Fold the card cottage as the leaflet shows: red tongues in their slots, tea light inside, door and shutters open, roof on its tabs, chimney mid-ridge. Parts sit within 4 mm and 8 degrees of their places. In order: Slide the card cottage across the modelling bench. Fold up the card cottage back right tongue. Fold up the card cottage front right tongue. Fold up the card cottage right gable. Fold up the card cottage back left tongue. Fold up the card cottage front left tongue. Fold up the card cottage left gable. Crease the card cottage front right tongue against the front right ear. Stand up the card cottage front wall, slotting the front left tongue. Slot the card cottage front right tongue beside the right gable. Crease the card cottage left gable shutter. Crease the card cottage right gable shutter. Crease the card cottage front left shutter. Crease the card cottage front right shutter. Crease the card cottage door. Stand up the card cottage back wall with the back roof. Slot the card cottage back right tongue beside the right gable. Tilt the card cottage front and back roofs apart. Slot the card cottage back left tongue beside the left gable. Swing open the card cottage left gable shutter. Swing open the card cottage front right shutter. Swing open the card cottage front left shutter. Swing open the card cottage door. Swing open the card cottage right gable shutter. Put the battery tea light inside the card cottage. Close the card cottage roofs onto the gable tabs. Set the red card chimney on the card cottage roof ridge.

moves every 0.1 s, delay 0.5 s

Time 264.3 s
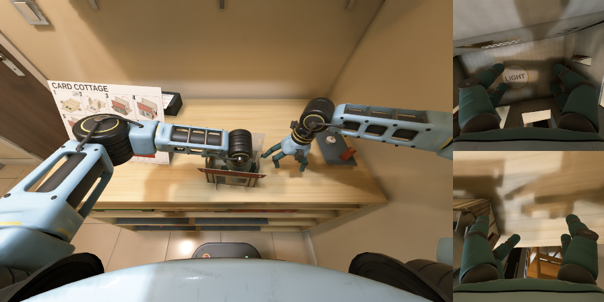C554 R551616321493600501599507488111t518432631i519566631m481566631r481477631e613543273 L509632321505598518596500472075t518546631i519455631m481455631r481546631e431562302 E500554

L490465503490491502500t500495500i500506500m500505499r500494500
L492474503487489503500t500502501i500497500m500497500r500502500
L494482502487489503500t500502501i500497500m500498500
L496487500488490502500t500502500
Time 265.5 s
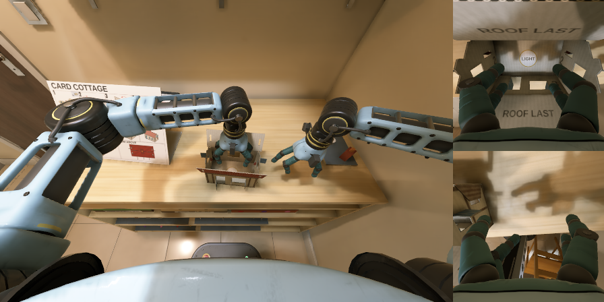C554 R554610313493600500599507488111t518434631i519566631m481566631r481477631e617543265 L502609321501600500599499488074t518545631i519455631m481455631r481545632e428553302 E500554

Lt500530489i500468489m500469489r500531489
hold
hold
Li500495497
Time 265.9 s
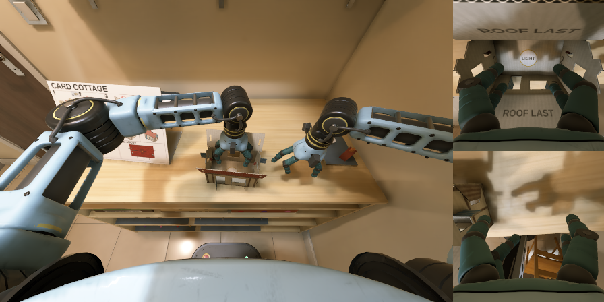C554 R554610313493600500599507488111t518434631i519566631m481566631r481477631e617543265 L502609321500600500599500488086t518552632i519449632m481449632r481551632e428553302 E500554

hold
hold
R508498506501500500500t500512500i500488500m500488500r500487500 Lt500489508i500511507m500512508r500488508
R518497514502501499500
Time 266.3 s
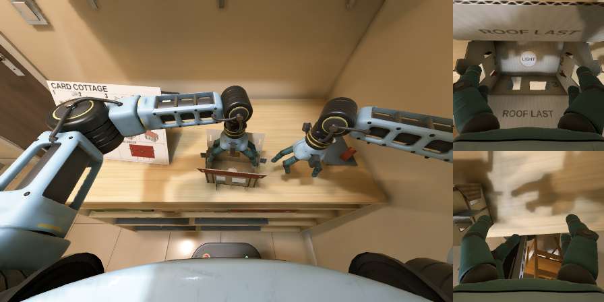C554 R554610313493600500599507488111t518434631i519566631m481566631r481477631e617543265 L502609322500600500599500489112t518580622i519421623m481422623r481578623e428553302 E500554

R532495524503503499500t500512500i500488500m500489500e504498491 Lt500489507i500513508r500488507
R542495532504504498500t500511500i500489500m500490500 L499498499t500487504i500512505m500511505r500488505
R549495537504504497500t500512500i500488500m500490500 L499488499t500487502i500512503m500511503r500488503
R552496539505504497500t500511500i500488500m500490500 L498475499i500511502m500511502
R554497541505505496500t500511500i500489500m500490500 L495461499500497500500t500488501i500514501m500514501r500487501
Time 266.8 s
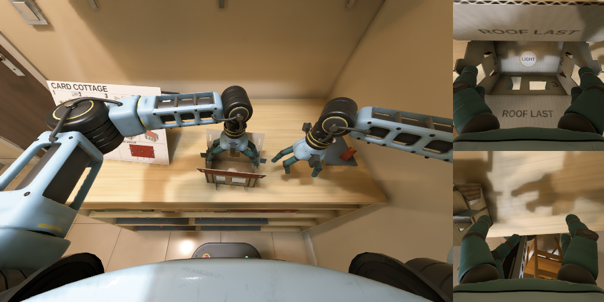C554 R556610314493600501599507488105t518439632i519561631m481561632r481473631e617543265 L502609322500600500599500489112t518576625i519422624m481423624r481577625e428553302 E500554

R555500541506505496500t500504500i500490500m500490500 L490453500500494500500t500494500i500511500m500512500r500489500
R555502542506505496500t500505500i500496500m500491500 L481459501500487500500t500495500i500505500m500505500r500496500
R555504542506505496500t500504500i500496500m500496500 L472471502499482500500t500497500i500504500m500504500r500496500
R554504542506505496500t500500499i500499500m500500499r500501500 L465483503499477500500t500494501i500508501m500508501r500492501
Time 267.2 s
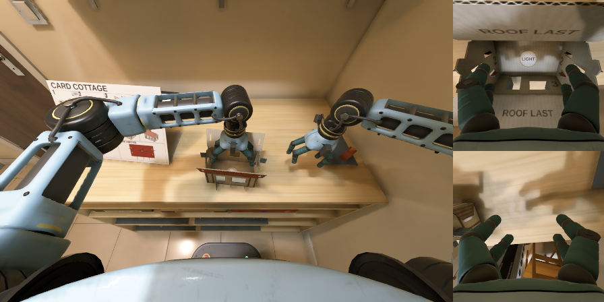C554 R569609325495600505599506485076t518454631i519547631m481548632r481465631e618542262 L502607322500600500599500489108t518560631i519437631m481436631r481563631e428552302 E500554

R554504542506505496500t500505499i500490499m500492499r500509499e490499519 L462490503499475501500t500499500i500502500m500502500r500498500
R552504540506504496500t500501500i500499500m500499500r500501500e488499523 L462493503500475501500t500494501i500509501m500509501r500492501
R550504537505504497500t500507500i500491499m500491499r500508499 L463493503500475501500t500502499i500498499m500498499r500502499
R542503531505504497500t500499500i500503500m500501500r500496500 L463494502500475500500
